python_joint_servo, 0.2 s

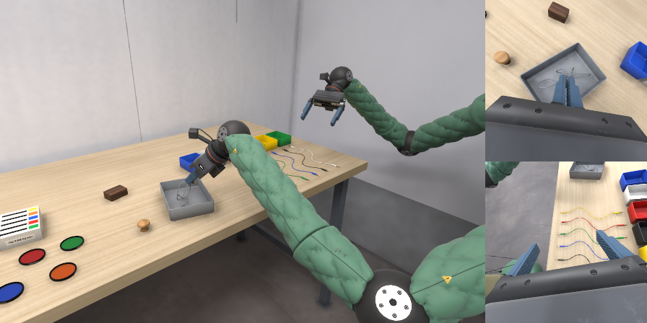R joints 26 48 -4 122 -91 83 -24, 683 -304 191, 33 70 -63, 91 -42 1, 110. L joints 58 23 -49 85 32 -75 -146, 1024 92 90, 68 -11 -73, -16 -99 0, 5. Torso joints 582. Camera 666 855 505, 23 -89 -40, -97 -26 0
right.servo_j([0.446, 0.839, -0.075, 2.126, -1.587, 1.452, -0.415])
right.gripper.move(0.110)
left.servo_j([1.019, 0.401, -0.849, 1.485, 0.555, -1.303, -2.547])
left.gripper.move(0.005)
torso.move(0.582)

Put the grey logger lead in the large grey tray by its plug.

left.servo_j([0.990, 0.382, -0.858, 1.454, 0.532, -1.287, -2.553])
left.gripper.move(0.000)
